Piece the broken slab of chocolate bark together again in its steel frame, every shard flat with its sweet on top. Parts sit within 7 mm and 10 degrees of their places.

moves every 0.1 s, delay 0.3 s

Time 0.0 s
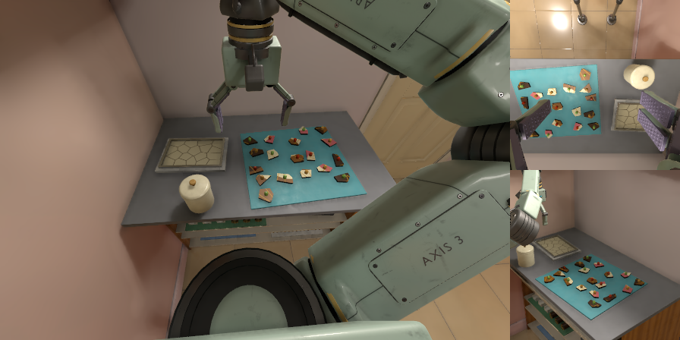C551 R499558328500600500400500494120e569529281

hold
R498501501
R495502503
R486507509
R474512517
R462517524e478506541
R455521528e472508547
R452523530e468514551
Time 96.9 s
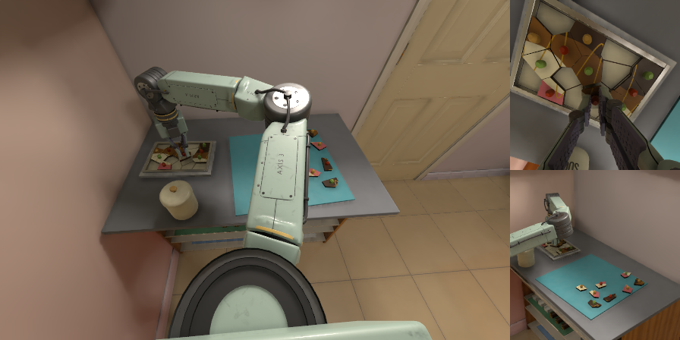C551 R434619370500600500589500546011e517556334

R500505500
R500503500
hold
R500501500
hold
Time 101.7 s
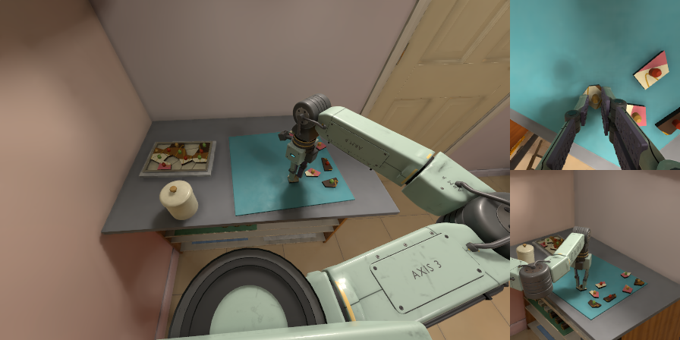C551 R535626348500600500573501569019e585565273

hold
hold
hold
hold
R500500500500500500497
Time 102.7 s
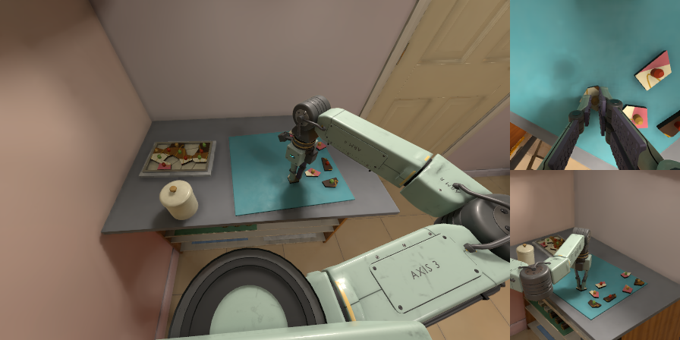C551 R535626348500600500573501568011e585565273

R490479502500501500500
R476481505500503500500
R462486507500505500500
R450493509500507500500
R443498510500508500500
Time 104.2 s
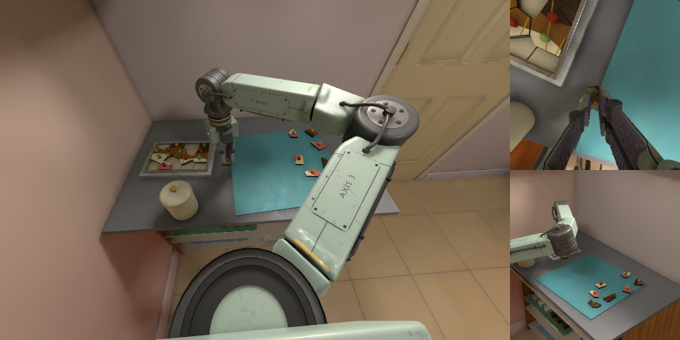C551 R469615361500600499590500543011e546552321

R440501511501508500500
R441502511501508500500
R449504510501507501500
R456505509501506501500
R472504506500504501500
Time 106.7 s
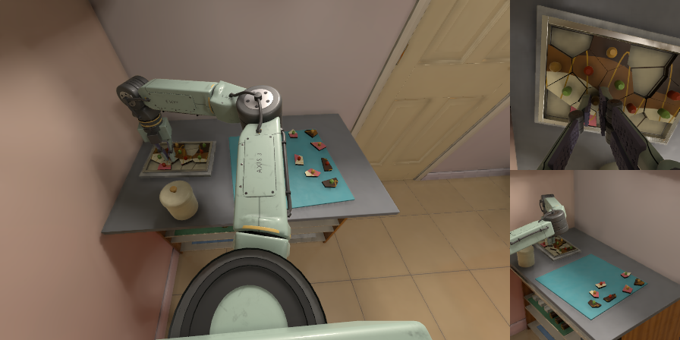C551 R419624370500600500598500521019e503558336

R500500500
R500498500500500500487
R500493500
R502488500
R506483500
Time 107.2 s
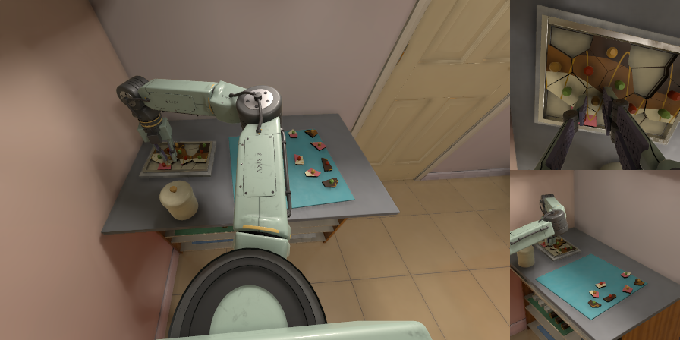C551 R420624370500600500598500521023e503558336

R518483500500500500512
R533486500
R549491501
R559496501
R563499501
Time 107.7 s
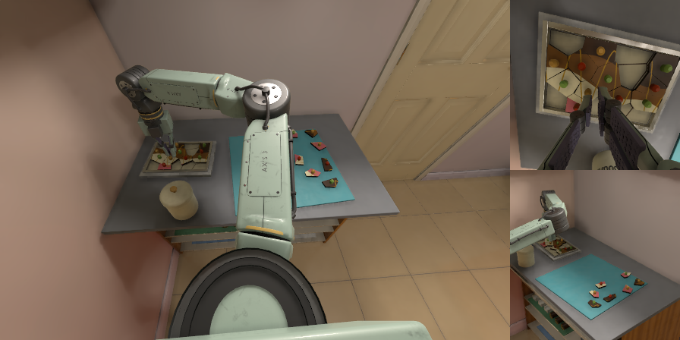C551 R428616370500600500598500521014e511553335

R565500501
R565500501e550502478
R565500501e548504475
R564501501
R565500501500500499500
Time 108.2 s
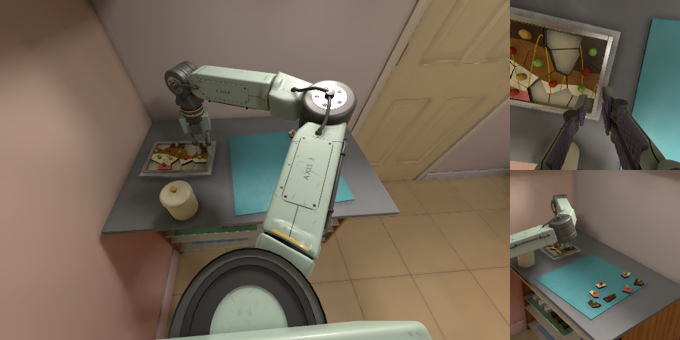C551 R462615370499600500598501521022e540552324

R564500501
R565501501
R565500501
R565500501
R564501501
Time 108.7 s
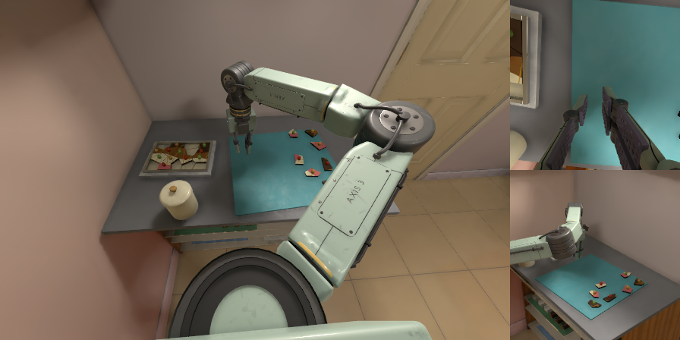C551 R500615370499600500598500521022e562553308

R563504501
R559507501
R553509501
R541509500
R522507500
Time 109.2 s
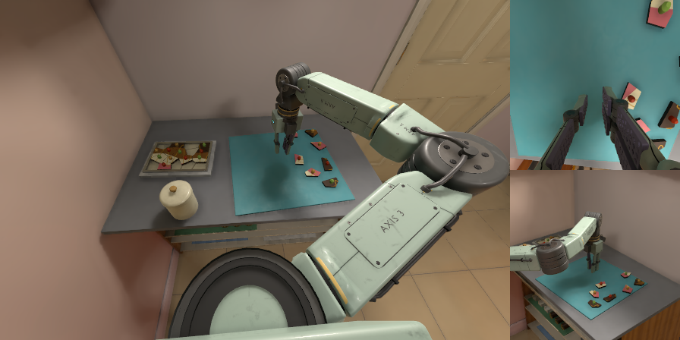C551 R531616371499600500598501521022e575556291

R510505501
hold
hold
hold
hold
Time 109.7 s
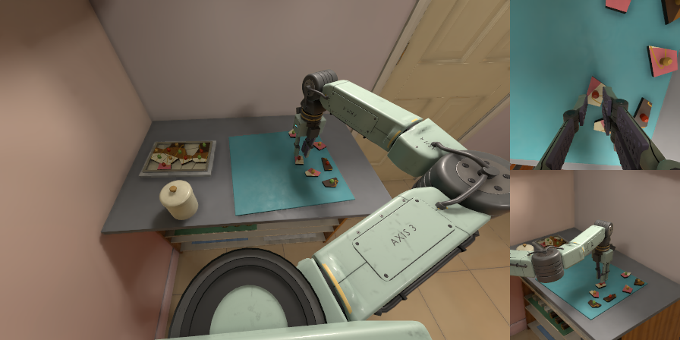C551 R543619371500600500598500521022e578558287

R499505500
R499509500
R500511499
R500512499500500500496
R500509500
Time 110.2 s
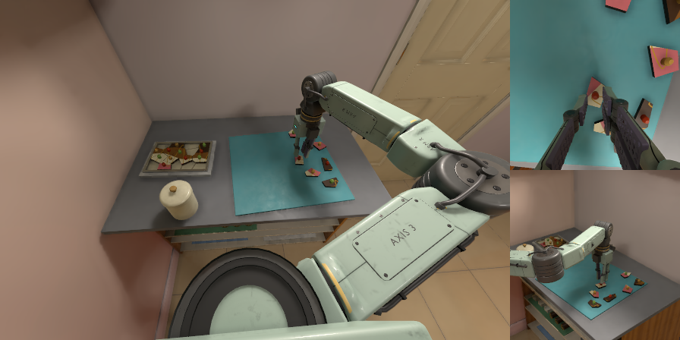C551 R543622371500600500598500521022e578559287

R500505501
R500502500
hold
hold
R500500500500500500491
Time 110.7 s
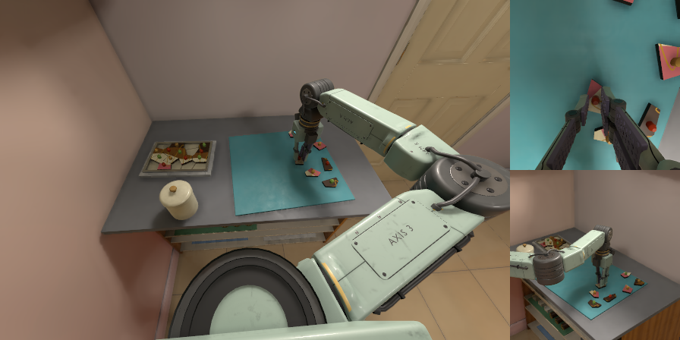C551 R543625371500600500598500521018e578561287

hold
hold
hold
hold
hold
R500500500500500500497
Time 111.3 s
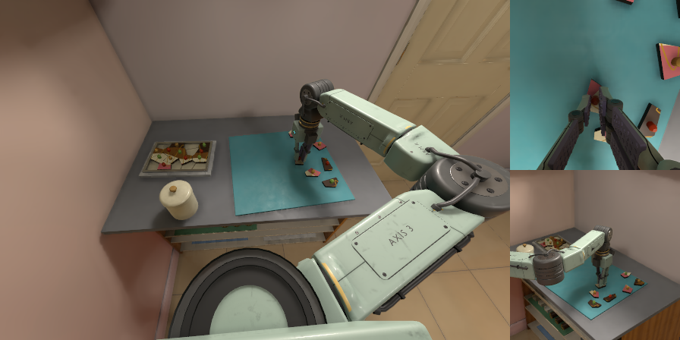C551 R543625371500600500598500521011e578561287

hold
hold
hold
hold
R500494500
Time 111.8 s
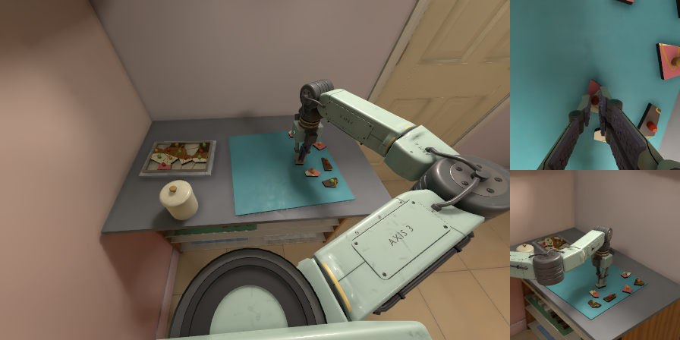C551 R543625371500600500598500521011e578561287

R500488500
R497482500500498500500
R490479499500495500500
R474482497500488500500e495495508
R459486496500480500500
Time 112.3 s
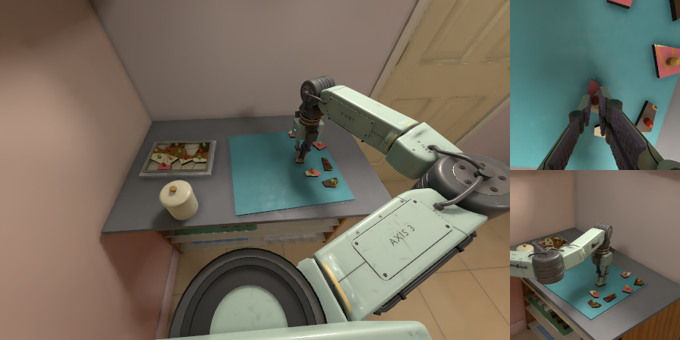C551 R543621371500600500597500522011e578558287

R447493495499474500500
R441498494500470500500
R436500493500468500500
R436500493500468500500
R436500494500469500500
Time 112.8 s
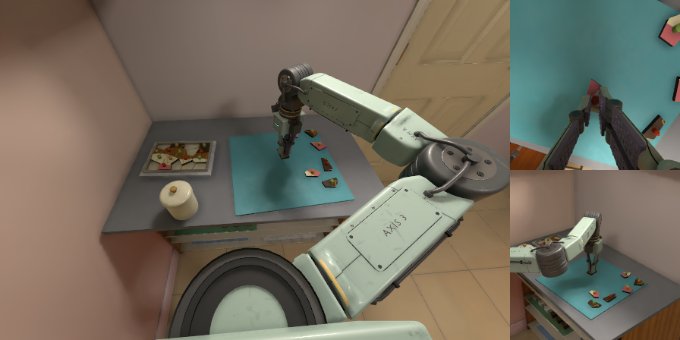C551 R519615368500600500581500558011e573557295

R437500494500469501500
R435500493499468501500
R438500493500469500500
R437501493500469500500
R439503494500470501500
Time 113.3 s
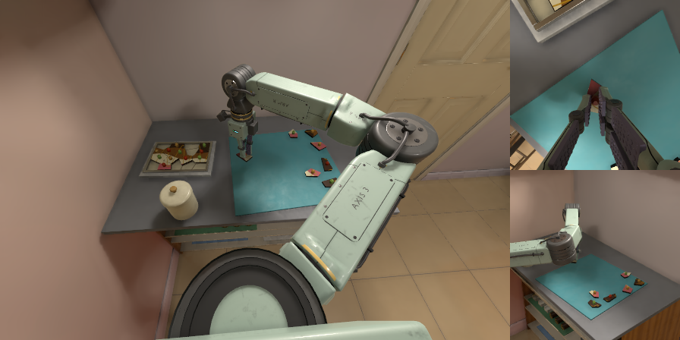C551 R484615365500600500533500594011e558557313

R443505494500472501500
R453505495500477500500
R470504497500485501500
R484503499500492501500
hold
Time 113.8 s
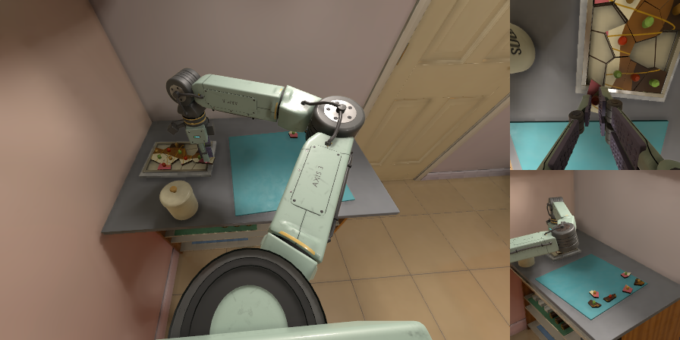C551 R453617362501600500480501598011e536559328

R499500500
hold
hold
R501504500
R500508500
R500510500
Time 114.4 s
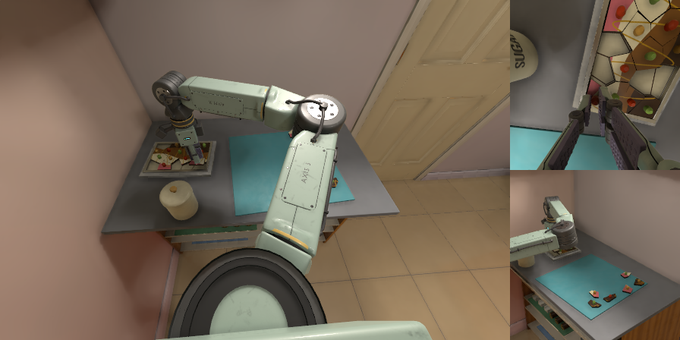C551 R449617362500600500473500596011e533559330

R500510500
R500509500
R500507500
R500505500
R500504500
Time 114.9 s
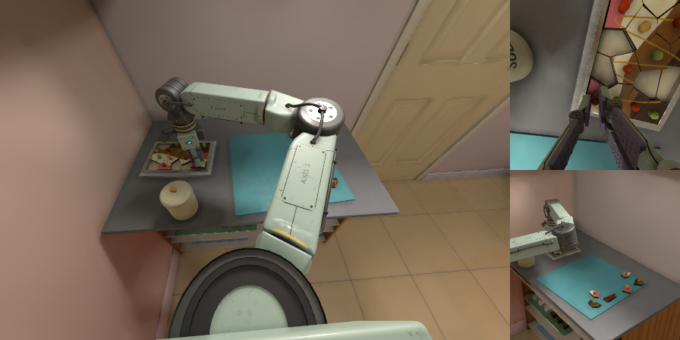C551 R449622362500600500473500596011e533562330

hold
hold
R500501500500499500508
hold
hold
hold
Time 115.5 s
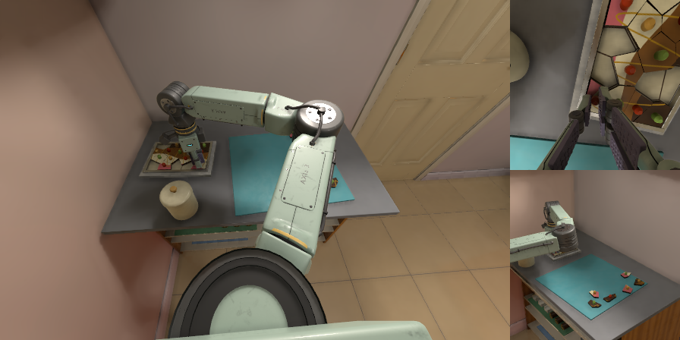C551 R449624362500600500473500596011e533562330

R500500500500501500504
hold
R500497500500500500487
R500493500
R502488501
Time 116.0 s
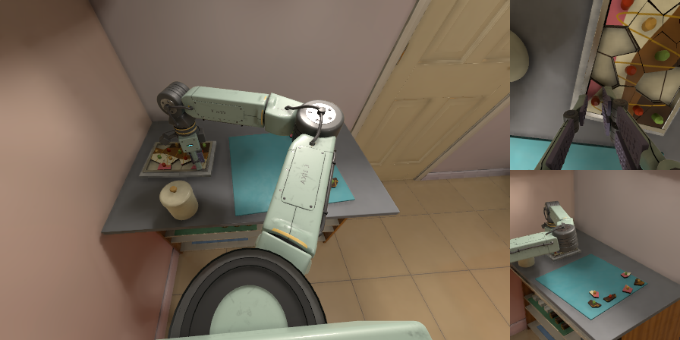C551 R449624361500600500473500596023e533563330

R505484503
R515483508500500500514
R529486515e518497491
R542491521e525502488
R551496526
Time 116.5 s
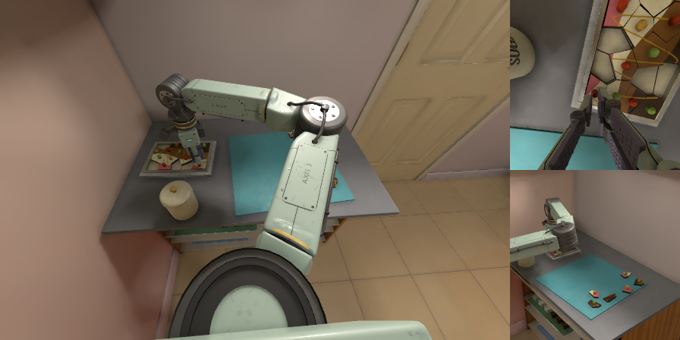C551 R452617363500600500473500596008e535559329

R554500528
R555501528
R554500528
R555500528
R556500529
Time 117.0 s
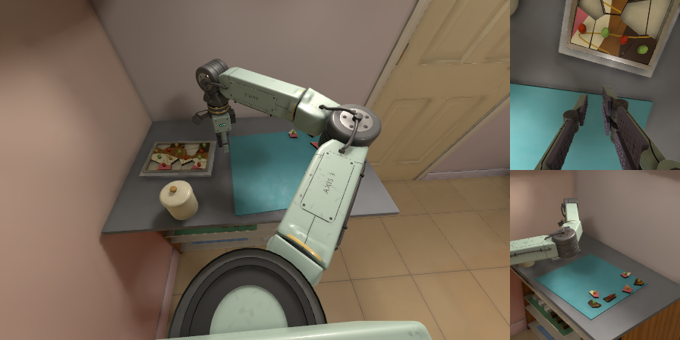C551 R479615377499600499473500596022e550561321

R554500528
R555500528501500499500
R554500528
R556501529
R556504529
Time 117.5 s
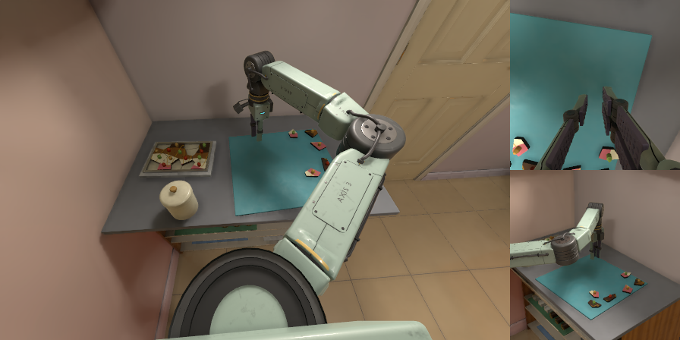C551 R509615392499600499473501596022e557562316

R552507527
R544509524
R532509518
R519507510
R508505505
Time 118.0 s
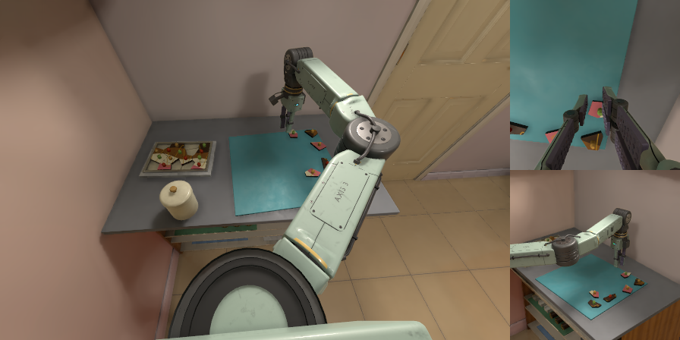C551 R538618407499600499473500596022e554565318

hold
hold
hold
hold
R500504501
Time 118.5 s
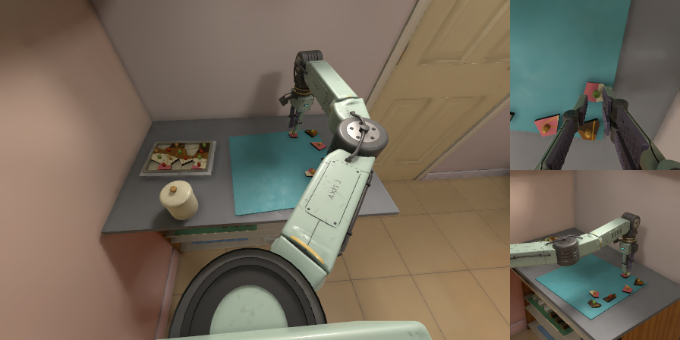C551 R544620409500600500473500596022e552566320

R500509501
R499512500
R499511500500500500496
R500509500
R500506500
hold
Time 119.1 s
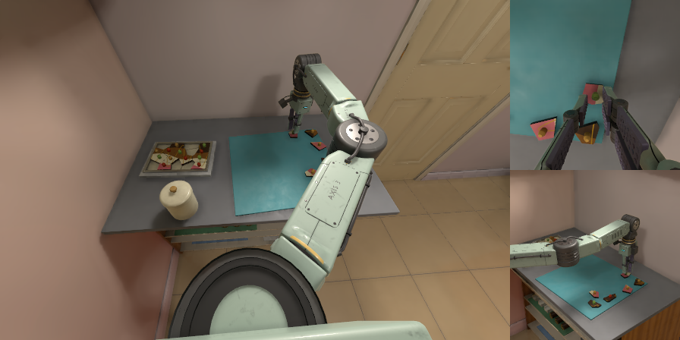C551 R543624409500600500473500596022e553568320

hold
R500500500500500500491
hold
hold
hold
